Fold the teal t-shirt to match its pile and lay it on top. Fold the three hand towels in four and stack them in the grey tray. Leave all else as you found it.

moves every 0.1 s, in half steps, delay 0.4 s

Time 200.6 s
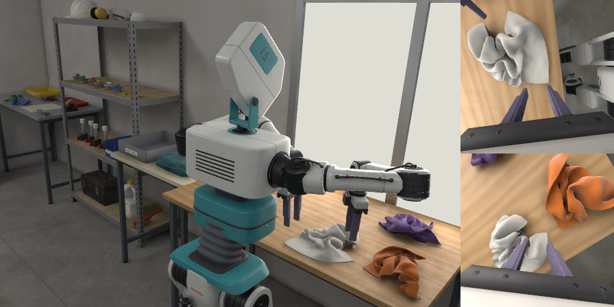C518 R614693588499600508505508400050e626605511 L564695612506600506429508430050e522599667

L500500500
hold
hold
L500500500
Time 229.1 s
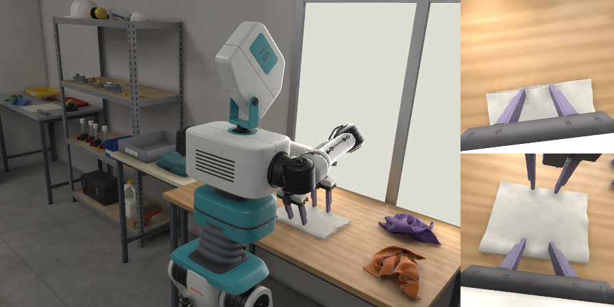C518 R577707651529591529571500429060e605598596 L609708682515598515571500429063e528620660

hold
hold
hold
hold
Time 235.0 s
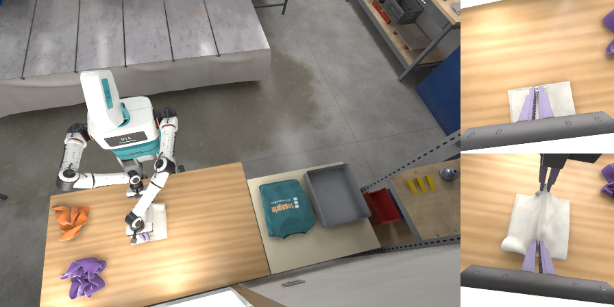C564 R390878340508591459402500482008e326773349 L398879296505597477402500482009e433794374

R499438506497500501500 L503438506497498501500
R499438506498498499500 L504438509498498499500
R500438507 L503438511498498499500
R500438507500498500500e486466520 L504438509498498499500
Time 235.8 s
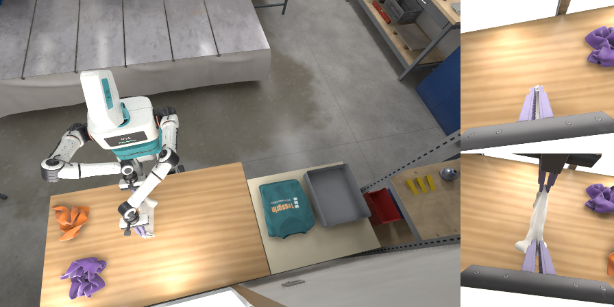C564 R390852343509590458402500480008e318760353 L399853299506596474402500480009e439778377

R501466505 L503466506498498499500
R502482501 L501482503
R500496500
hold
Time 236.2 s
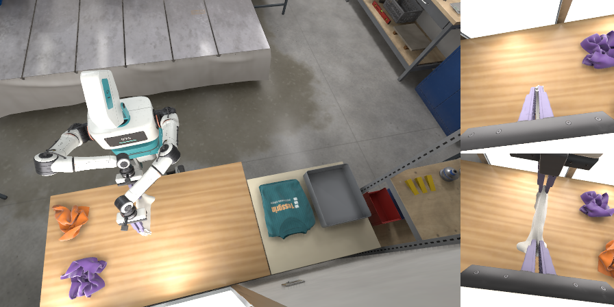C564 R390839345510590457402500479008e315753357 L400839301506596472402500479009e441770380

hold
hold
hold
hold
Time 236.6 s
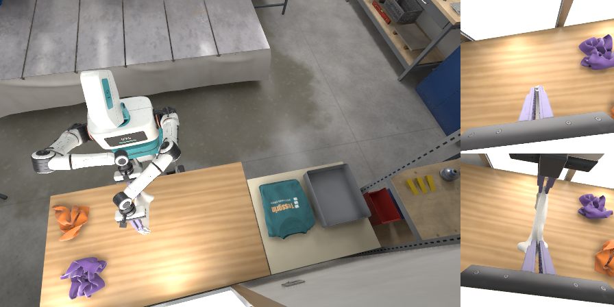C564 R391834345510590457402500478008e314752359 L401835302507595471402500479009e442768381

hold
hold
hold
hold
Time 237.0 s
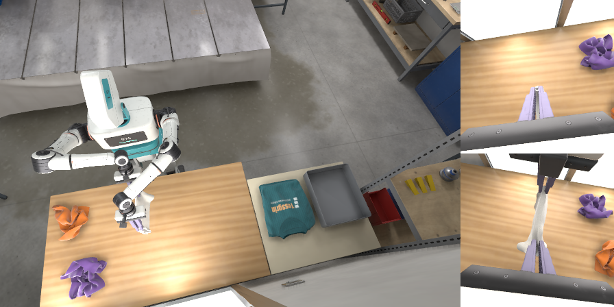C564 R390834345510590457402500479008e314752359 L401835302507596471402500479009e442768381

hold
hold
hold
hold
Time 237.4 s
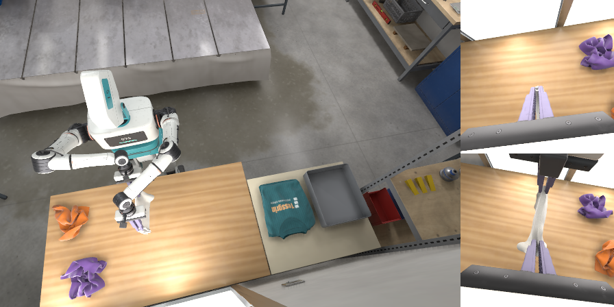C564 R390834345510590457402500479008e314752358 L401835302507596471402500479009e441768381

hold
hold
hold
hold
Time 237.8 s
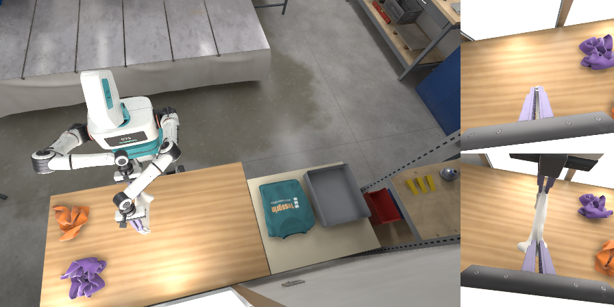C564 R390834345510590457402500479008e314752358 L400835302507596471402500479009e441768381

hold
hold
hold
B493500500
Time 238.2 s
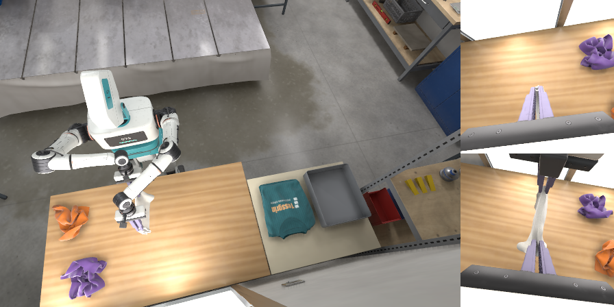C564 R390834345510590457402500479008e314752358 L401835302507596471402500479009e441768381

B480500500
L500496504500498500500 B465500500
B458500500
B460500499
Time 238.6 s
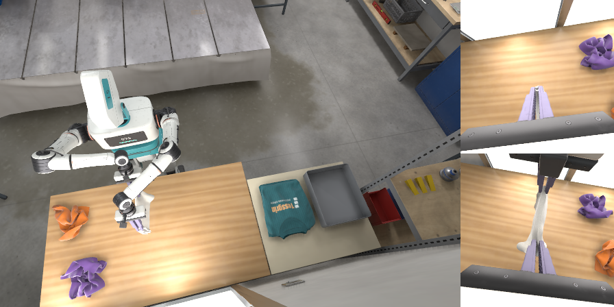C564 R390834345510590457402500479008e314752358 L401835302507596471402500479009e441768381

B473500499
B490500501
B501500505
B503500511
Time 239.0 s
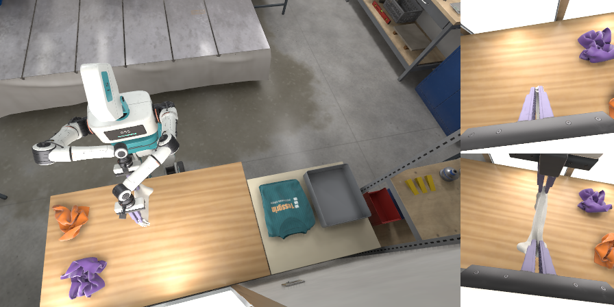C564 R387834358510590457402500479008e311752371 L397835315507596472402500478009e438768394

B501500518
B500500525
L502500501 B500500532
R503500499500498500500 B500500538
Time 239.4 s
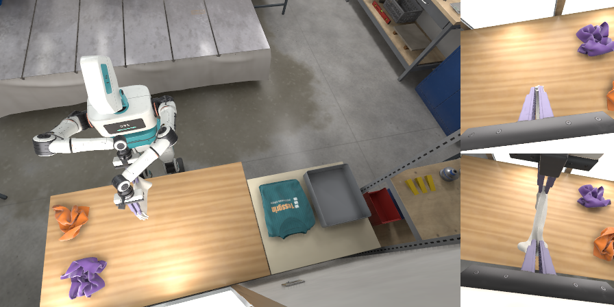C564 R386834365510590457402500478008e309752378 L396835321507596471403500478009e437768401

B499500544
L501498503 B499500550
B500500555
B500500560
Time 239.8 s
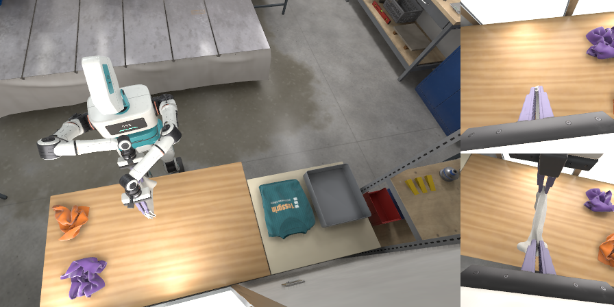C564 R393834366513590458404500471008e316752374 L407835324509596472404500471009e441768406

B500500565
L502500501 B500500569
R501500503 B500500573
B500500576
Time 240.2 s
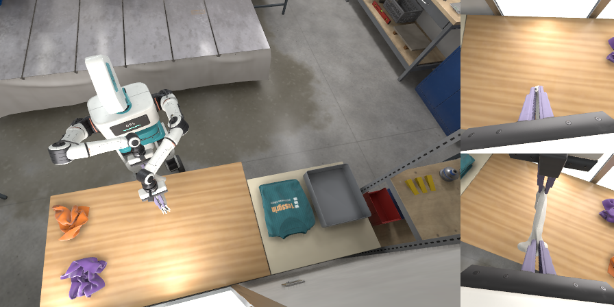C564 R410834374520590461411500455008e335752367 L431835334514596474411500455009e452768423

B500500579
B500500580
B500500582
B500500583
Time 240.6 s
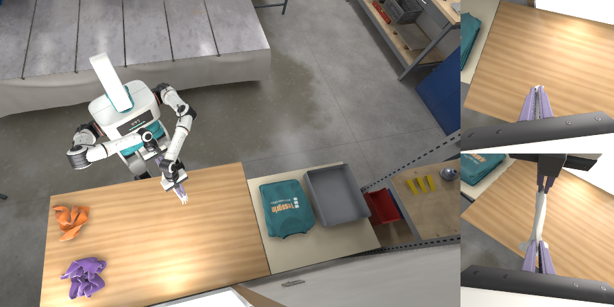C564 R430834387528590466423500436008e359752363 L459835352519596478423500436009e460768445

B500500583
B500500582
B500500582
B500500581
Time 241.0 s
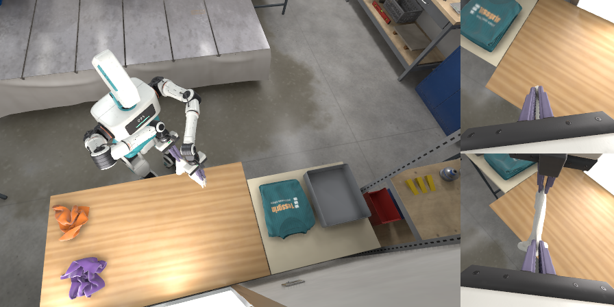C564 R448834406536590474441500419008e385752366 L484835380524596483441500419009e462768470

B500500578
B500500575
B500500573
B500500569
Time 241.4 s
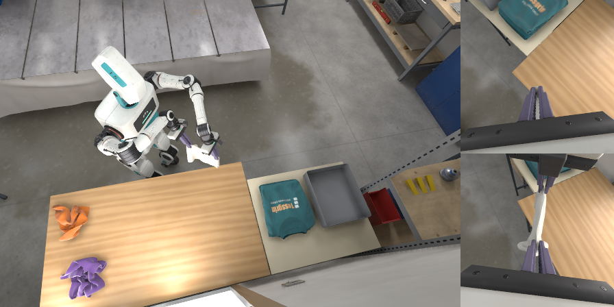C564 R459834427541590482460500408008e404752372 L500835409527596489460500408008e460768489

B500500565
B500500560
B500500555
B500500549
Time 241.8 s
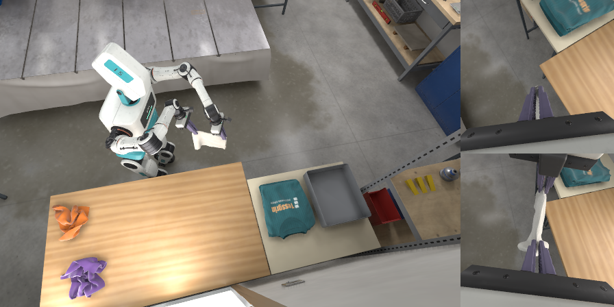C564 R466834453544590494486500401008e429752388 L511835447529596496485500401008e450768516

B500500544
L499500497 B500500538
R501500498 B500500531
B500500524
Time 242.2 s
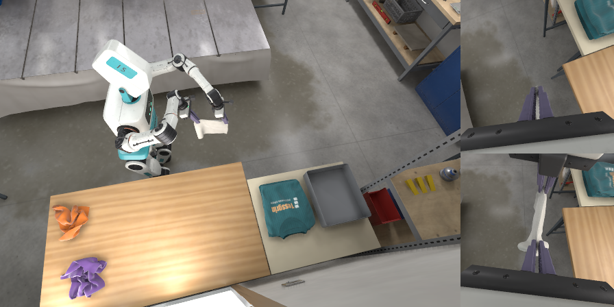C564 R467834470544590501502500400007e439752398 L512835472529596501502500400008e442768528

B500500518
L501498498 B500500511
hold
R499498497 L501500498
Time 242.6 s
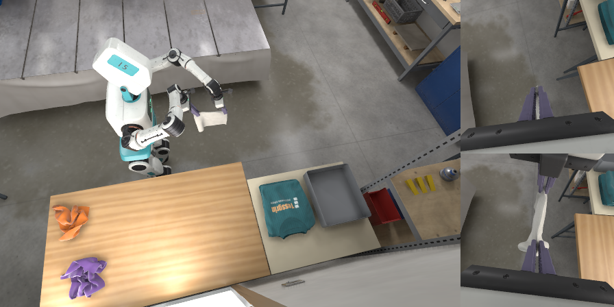C564 R466834483544590506514500401007e447752407 L510835489529596504513500401008e435768537

hold
R500500500
hold
L500500500
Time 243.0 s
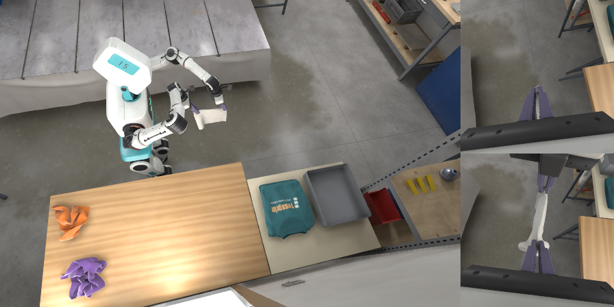C564 R466834487544590508517500402007e449752411 L509835495529596505517500401008e432768539

hold
hold
hold
hold
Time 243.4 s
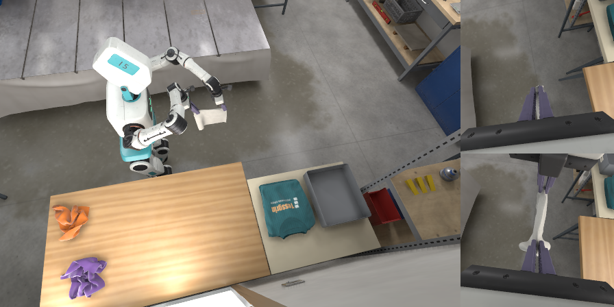C564 R466834486544590508517500401007e449752410 L509835494529596505517500401008e432768539

hold
hold
hold
hold
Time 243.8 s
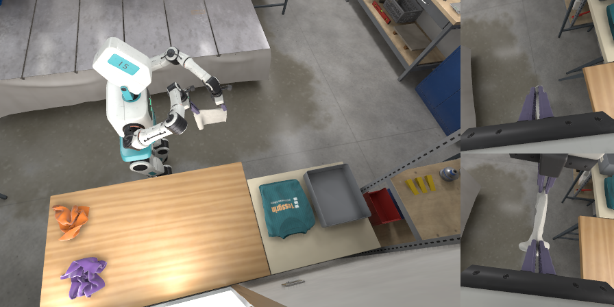C564 R466834486544590508517500401007e449752410 L509835494529596505517500401008e432768539

hold
hold
hold
hold
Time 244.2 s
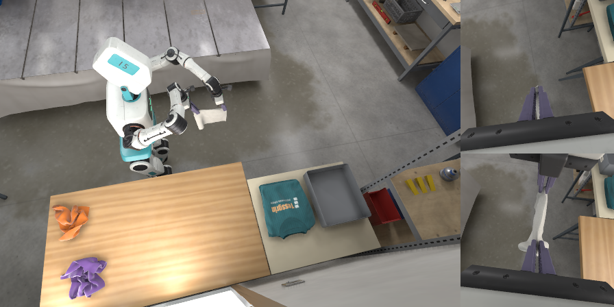C564 R466834486544590508517500401007e449752410 L509835494529596505517500401008e432768539

hold
hold
hold
hold
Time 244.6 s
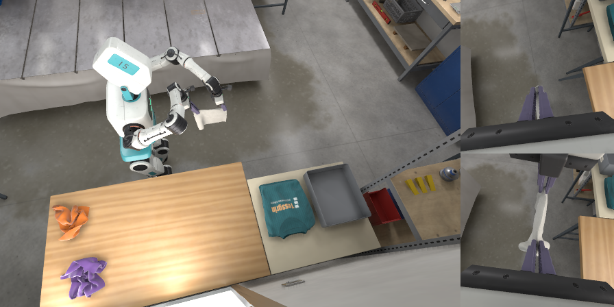C564 R466834486544590508517500401007e449752410 L509835494529596505517500401008e432768539

hold
hold
hold
hold
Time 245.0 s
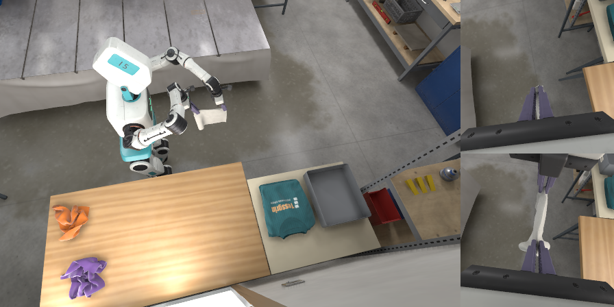C564 R466834486544590508517500401007e449752410 L509835494529596505517500401008e432768539

hold
hold
hold
hold
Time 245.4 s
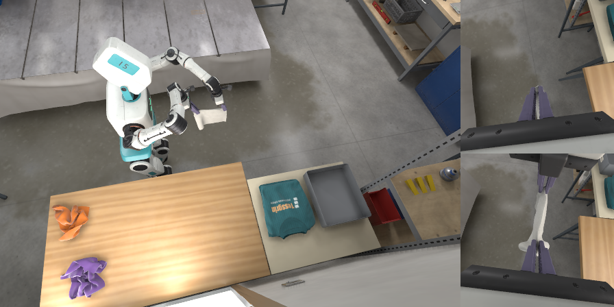C564 R466834486544590508517500401007e449752410 L509835494529596505517500401008e432768539

hold
hold
hold
hold
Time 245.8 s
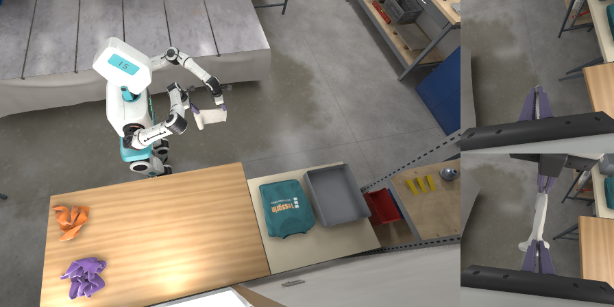C564 R466834486544590508517500401007e449752410 L509835494529596505517500401008e432768539

B501500500
B504500500
B508500500
B512500501
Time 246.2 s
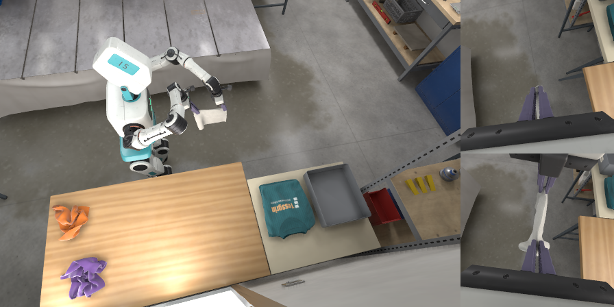C564 R466834486544590508517500401007e449752410 L509835494529596505517500401008e432768539

B517500501
B522500501
B526500501
B530500501
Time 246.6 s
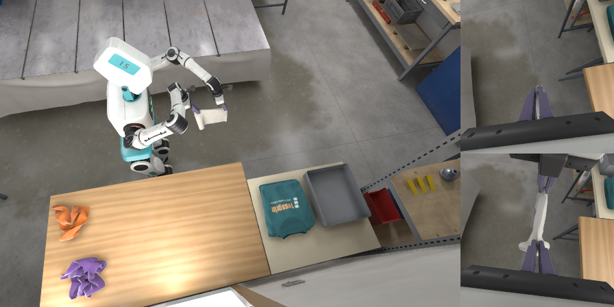C564 R468834487544590508517500402007e452752411 L512835495529596505517500401008e435768539

B534500501
B538500502
B542500502
B545500502
